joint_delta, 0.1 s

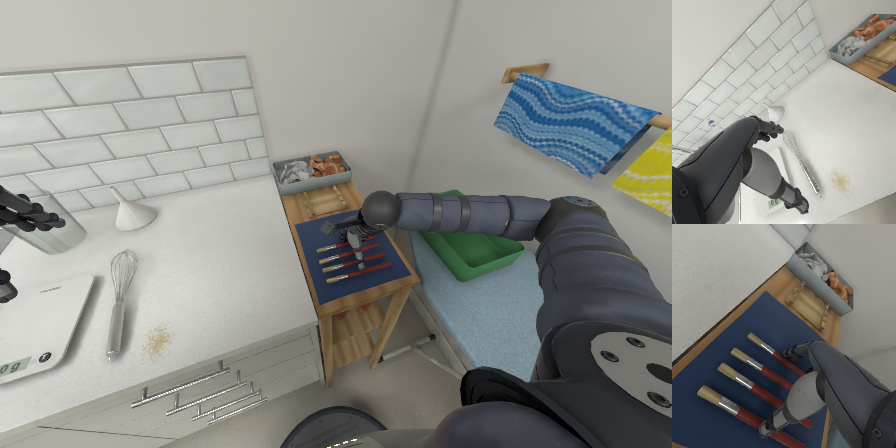R joints 67 57 -80 122 49 -77 68, 480 -204 934, -15 1 -99, 99 -1 -15, 96, tips 15 -12 123, 24 106 124, 7 106 125, -10 40 66, -21 39 60. L joints 92 70 -55 128 82 -98 54, 434 277 1201, 0 0 -100, -100 0 0, 96, tips 15 12 123, 21 -106 124, 4 -106 125, -13 -107 122, -28 -104 102. Torso joints 728. Base. Head -20 46. Camera 126 -28 1441, 66 -24 -72, -34 -94 0

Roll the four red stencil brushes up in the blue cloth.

R494506498514487500510500t500500500i500500500m500500500r500500499l500500500 B500500500
